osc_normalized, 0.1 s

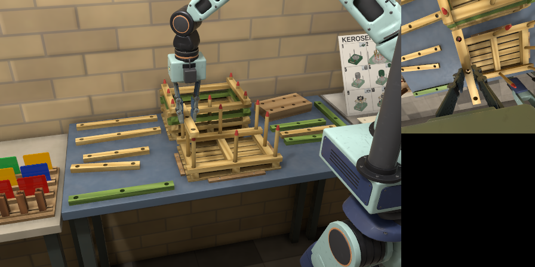R 383 436 172, 6 1 -100, 1 -100 -1, 23. Base. Camera -641 627 726, 84 -19 -51, -22 -97 -1

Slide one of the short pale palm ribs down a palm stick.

[-0.010, 0.000, -0.001, 0.000, 0.000, 0.000, 1.00, 0.000, 0.000, 0.000]
